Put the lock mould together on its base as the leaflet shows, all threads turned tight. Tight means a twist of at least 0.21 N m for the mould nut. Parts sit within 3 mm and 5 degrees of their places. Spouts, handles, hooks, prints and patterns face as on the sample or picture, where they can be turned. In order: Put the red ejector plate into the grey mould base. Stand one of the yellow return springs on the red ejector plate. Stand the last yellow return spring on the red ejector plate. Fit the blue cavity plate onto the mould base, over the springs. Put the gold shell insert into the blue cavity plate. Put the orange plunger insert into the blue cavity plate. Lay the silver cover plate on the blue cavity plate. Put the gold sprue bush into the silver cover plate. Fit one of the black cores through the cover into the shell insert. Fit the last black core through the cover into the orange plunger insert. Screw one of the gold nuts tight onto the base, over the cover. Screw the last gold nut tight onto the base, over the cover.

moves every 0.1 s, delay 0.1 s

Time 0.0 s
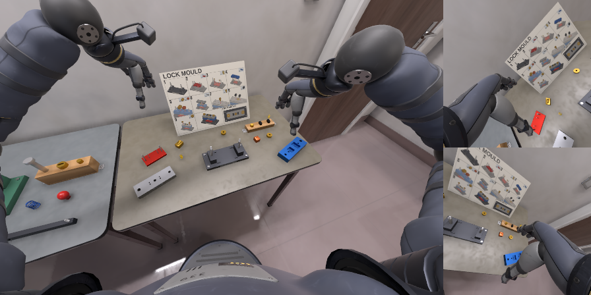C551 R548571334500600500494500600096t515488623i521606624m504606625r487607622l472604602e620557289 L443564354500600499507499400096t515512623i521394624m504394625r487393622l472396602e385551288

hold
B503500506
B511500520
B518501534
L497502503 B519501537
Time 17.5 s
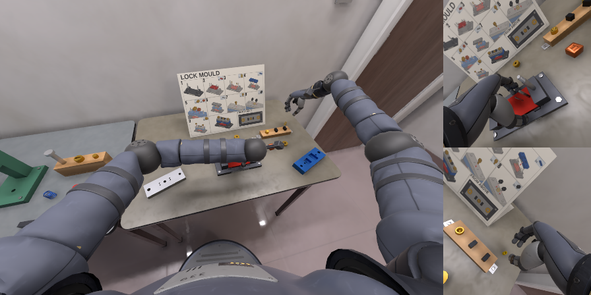C551 R590619402500600499453500588023t515528624i524566625m506566625r490540566l478539559e602573303 L520636342497600500523501403056t515491624i524420625m506420626r490457556l478459551e447583307

R503512505 L499487500t500503500r500501504l500501503
R501505503 L499477500t500501500i500496500r500502507l501502506
L496470501500499500500t500499500r500500504l500501504
L485467504500496500500r500500503
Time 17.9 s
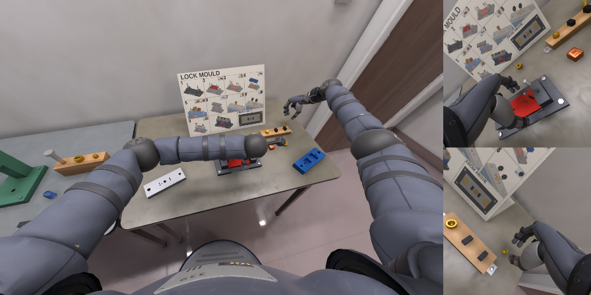C551 R591626405500600500453500588023t515528624i524566625m506566625r490540566l478539559e597574307 L520630342497600500523501403068t515495624i524413625m506413626r490459560l478460554e447581308

L473467507500494500500t500499500r500500502l500500502e480483505
L464470511500492500500r500500502e473475506
R500500500500499500500 L459473512500490499500e469465506
L457476512500490499500r500500501l501500501e465460503
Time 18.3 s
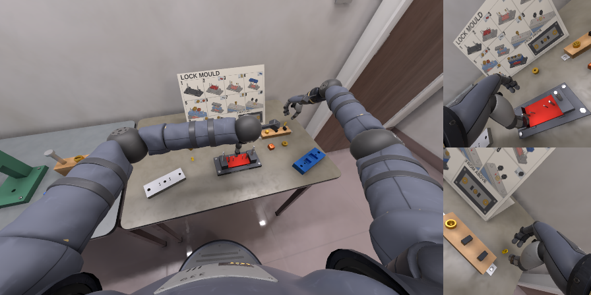C551 R591626405500600500453500588023t515528624i524566625m506566625r490540566l478539559e597574307 L509616345497600500532501405067t515494624i524413625m506412626r490459564l478460558e439573311

R500499500 L456478513500490499500r500501501e465464499
L455480513499490500500e469476496
L455481513499490500500r500501501
L455481513500490500500
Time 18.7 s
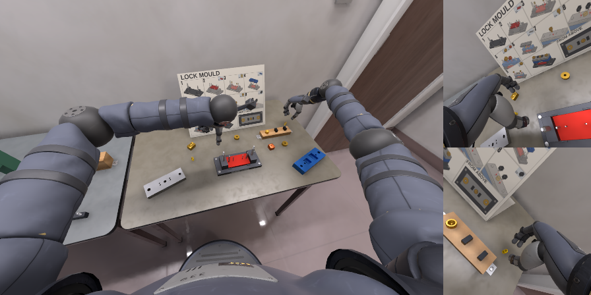C551 R591625405500600500452500588023t515528624i524566625m506566625r490540566l478539559e596573307 L490606351499600500546500411067t515494624i524413625m506412626r490460566l479460559e423558311

L454482513501490500500e470480490
Re499497500 L456484512500491500500e472478489
L461486511500492499500e476486489
R500501499 L471491508
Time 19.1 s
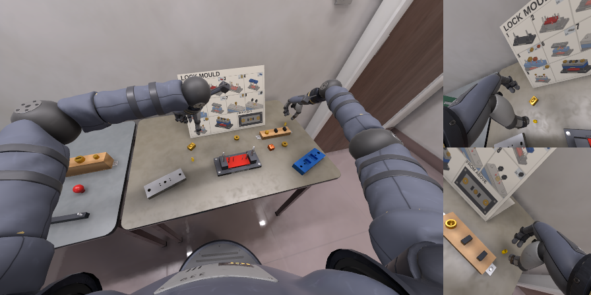C551 R591626405500600500452500588023t515528624i524566625m506566625r490540566l478539559e596574307 L470599357499600500559500419067t515494624i524413625m506412626r490460566l479460559e410552306

L483493506
L492497503500499501500
hold
hold
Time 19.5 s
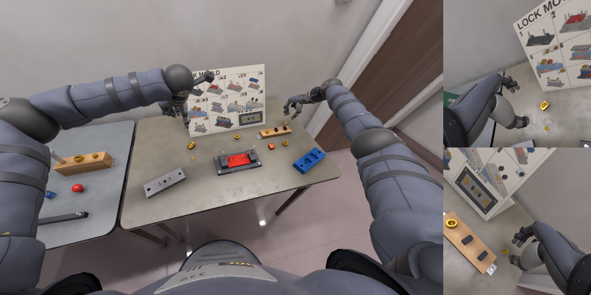C551 R591625405500600500452500588023t515528624i524566625m506566625r490540566l478539559e597573307 L461594360500600500562500422067t515494624i524413625m506412626r490460566l479460559e405549303

hold
R500506500
R499513500
R499520500
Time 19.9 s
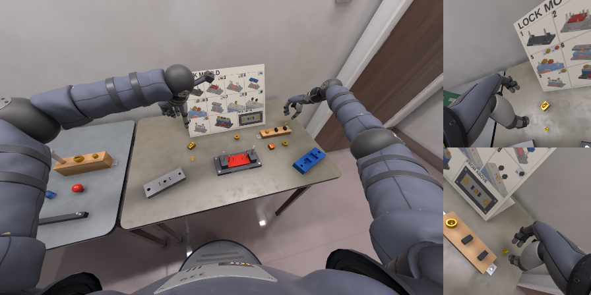C551 R591626405500600500452500588023t515528624i524566625m506566625r490540566l478539559e597574307 L461595360500600500563500422067t515494624i524413625m506412626r490460566l479460559e405550304

R499523500
R500520500
R500515500
R500507500
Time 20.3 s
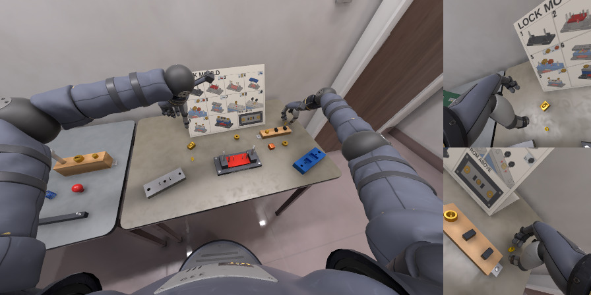C551 R591635405500600500452500588023t515528624i524566625m506566625r490540566l478539559e593577308 L461595360500600500563500422067t515494624i524413625m506412626r490460566l479460559e405550304

hold
hold
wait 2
Rt500505500i500496500m500496500
Rm500495500
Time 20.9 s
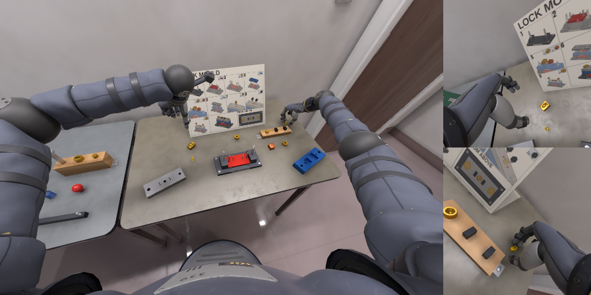C551 R591637405500600500452500588023t515528624i524566625m506566625r490540566l478539559e592577308 L461595360500600500563500422067t515494624i524413625m506412626r490460566l479460559e405550304

Rt500505500i500495500
Rt500505500i500495500m500495500
Rt500504500i500495500m500495500
Rt500505500i500495500m500495500
